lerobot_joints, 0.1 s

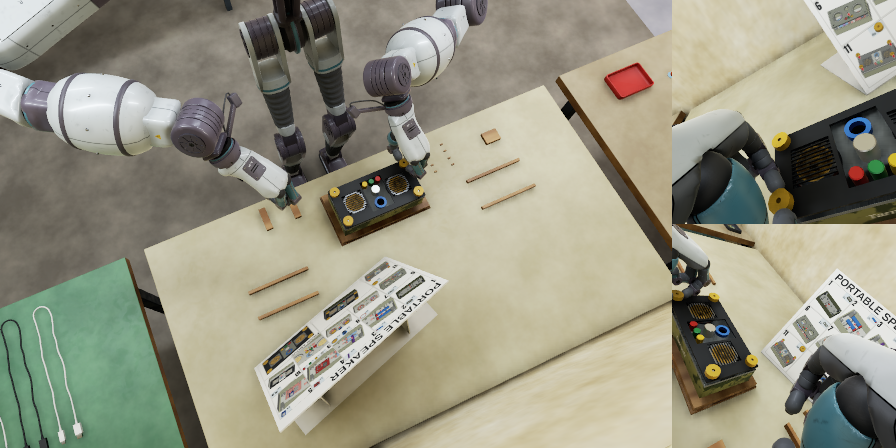R joints 43 79 -54 139 54 -54 31, 439 -237 193, -1 0 -100, 83 55 0, 15, tips 24 34 133, 26 83 135, 9 55 92. L joints 19 32 -44 134 -4 -102 62, 453 103 75, 2 2 -100, -97 -25 -2, 9, tips 26 -37 132, 26 -78 135, 9 -55 89. Torso joints 568. Base. Camera 861 -262 1185, -29 12 -95, 41 91 -1
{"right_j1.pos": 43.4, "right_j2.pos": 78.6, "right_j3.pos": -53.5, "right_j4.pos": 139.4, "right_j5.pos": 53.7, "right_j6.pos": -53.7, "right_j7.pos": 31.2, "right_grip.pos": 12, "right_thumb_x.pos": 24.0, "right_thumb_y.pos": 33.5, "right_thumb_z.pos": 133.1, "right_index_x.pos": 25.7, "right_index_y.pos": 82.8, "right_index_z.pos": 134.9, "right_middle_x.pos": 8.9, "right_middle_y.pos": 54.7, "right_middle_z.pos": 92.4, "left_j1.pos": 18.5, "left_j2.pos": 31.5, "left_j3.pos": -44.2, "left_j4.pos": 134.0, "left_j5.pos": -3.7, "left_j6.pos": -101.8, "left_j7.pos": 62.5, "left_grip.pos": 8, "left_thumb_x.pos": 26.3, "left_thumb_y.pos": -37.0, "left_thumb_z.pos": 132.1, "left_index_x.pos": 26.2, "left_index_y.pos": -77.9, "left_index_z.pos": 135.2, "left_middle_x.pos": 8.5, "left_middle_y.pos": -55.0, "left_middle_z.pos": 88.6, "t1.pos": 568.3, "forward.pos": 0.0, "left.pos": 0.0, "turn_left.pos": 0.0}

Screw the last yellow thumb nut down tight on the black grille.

{"right_j1.pos": 43.3, "right_j2.pos": 78.6, "right_j3.pos": -53.5, "right_j4.pos": 139.4, "right_j5.pos": 53.7, "right_j6.pos": -53.7, "right_j7.pos": 31.2, "right_grip.pos": 12, "right_thumb_x.pos": 23.8, "right_thumb_y.pos": 33.4, "right_thumb_z.pos": 133.0, "right_index_x.pos": 26.3, "right_index_y.pos": 83.0, "right_index_z.pos": 134.9, "right_middle_x.pos": 8.9, "right_middle_y.pos": 54.7, "right_middle_z.pos": 92.5, "left_j1.pos": 18.5, "left_j2.pos": 31.5, "left_j3.pos": -44.2, "left_j4.pos": 134.1, "left_j5.pos": -3.7, "left_j6.pos": -101.8, "left_j7.pos": 62.5, "left_grip.pos": 0, "left_thumb_x.pos": 24.3, "left_thumb_y.pos": -41.0, "left_thumb_z.pos": 131.2, "left_index_x.pos": 27.0, "left_index_y.pos": -72.8, "left_index_z.pos": 133.7, "left_middle_x.pos": 8.5, "left_middle_y.pos": -55.1, "left_middle_z.pos": 88.6, "t1.pos": 568.3, "forward.pos": 0.0, "left.pos": -0.1, "turn_left.pos": 0.0}
